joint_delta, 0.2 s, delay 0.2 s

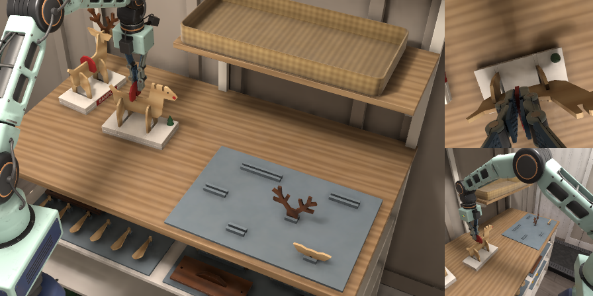R joints 1 49 -13 68 11 65 -5, 643 -87 982, 0 0 -100, -16 -99 0, 5. Torso joints 394. Base. Camera -764 -701 2085, 72 19 -67, 25 -97 0

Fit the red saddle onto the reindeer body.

R500507501503501490499495 B500500500
